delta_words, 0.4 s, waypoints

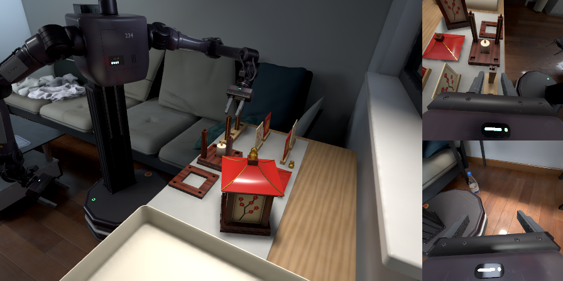R -639 815 859, 82 57 0, 0 0 -100, 110. L 114 428 1001, -34 67 -65, -89 0 47, 38. Base. Camera 1338, 3 50 87, 100 -5 0

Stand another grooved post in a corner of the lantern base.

R right 0 L left 14 down 27 near 26 B500500500
